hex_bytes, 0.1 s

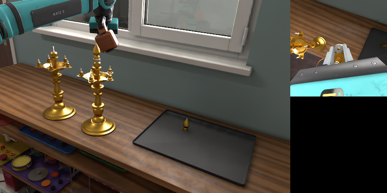R -158 249 1037, -2 92 40, 100 0 6, 27. Base. Camera 622, 2 42 91, 100 -6 0

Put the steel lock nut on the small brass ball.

85A6D17FE800800800FFF800800800
